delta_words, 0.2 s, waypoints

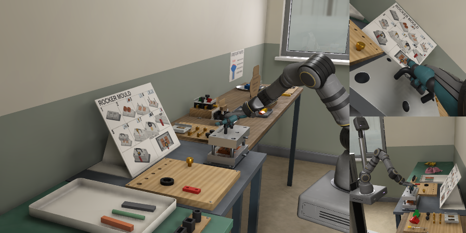R 219 474 1598, -21 98 3, -87 -20 44, 0, tips 53 81 66, 19 37 49, 5 38 46. Base. Camera 557, 1 25 97, 100 -2 0

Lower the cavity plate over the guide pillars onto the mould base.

R right 1 down 10 tipaway 0t501499500i500502498m500503498 B500500500
